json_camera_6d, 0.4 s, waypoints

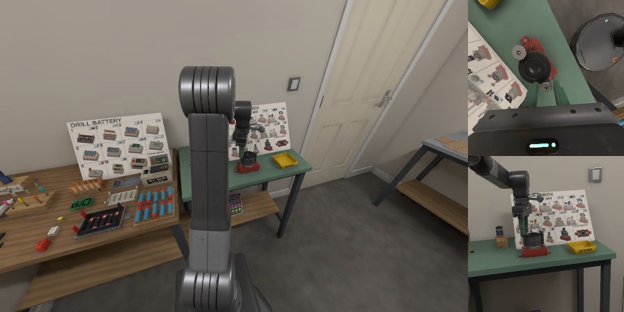R 39 -14 795, 0 81 59, -17 58 -80, 30. Base. Camera 1427, 0 -80 -59
{"arm": {"position": [0.039, -0.014, 0.795], "rotation": [0.986, 0.100, -0.137, -0.169, 0.582, -0.795], "gripper": 0.030}, "base": [0.000, 0.000, 0.000]}

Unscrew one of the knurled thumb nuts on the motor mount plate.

{"arm": {"position": [0.040, -0.015, 0.794], "rotation": [0.490, 0.517, -0.702, -0.872, 0.290, -0.395], "gripper": 0.000}, "base": [0.000, 0.000, 0.000]}
